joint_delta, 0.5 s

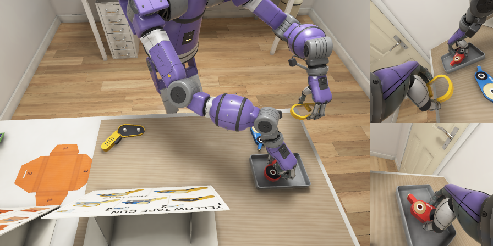R joints 73 2 -42 59 16 -64 26, 657 -4 851, 0 0 -100, 98 18 0, 45, tips 15 16 124, 24 75 125, 6 78 125, -10 43 56. L joints 64 43 -35 104 45 -76 21, 560 203 947, 0 0 -100, -96 27 0, 52, tips 15 -11 124, 24 -80 125, 7 -78 126, -11 -43 56. Torso joints 454. Base. Camera 770 -463 1591, -50 31 -81, 53 85 0

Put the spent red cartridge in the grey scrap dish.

R492494498473493530499485t503539486i498480494m500480493r500500500 L500500500500500500500485t506448481i497529493m499525492r500500500 B500500500
